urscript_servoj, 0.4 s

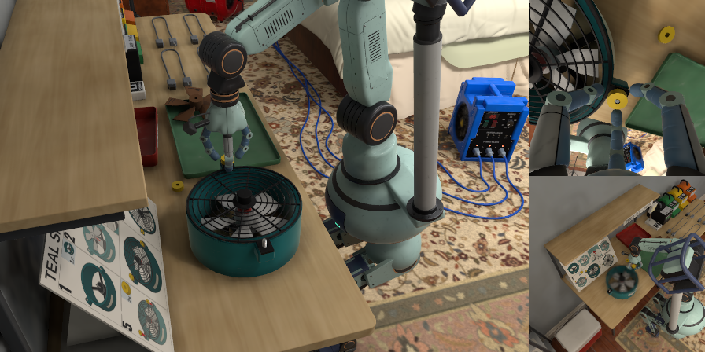R joints -17 -7 109 -5 66 116, 364 98 119, 0 -1 -100, -13 -99 1, 43, tips 0 -30 147, 26 15 147, -26 15 146. Torso joints 86. Base. Camera 529 974 772, -22 -75 -62, -96 27 1
servoj([-0.2994, -0.1211, 1.8958, -0.0807, 1.1559, 2.0307])
rq_move(177)
set_thumb([0.000, -0.030, 0.147])
set_index([0.026, 0.015, 0.147])
set_middle([-0.026, 0.015, 0.146])
set_torso([0.086])
set_base([0.000, 0.000, 0.0000])

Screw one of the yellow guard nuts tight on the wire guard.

servoj([-0.2962, -0.1220, 1.8961, -0.0766, 1.1533, 1.1172])
rq_move(176)
set_base([0.000, 0.000, -0.0001])
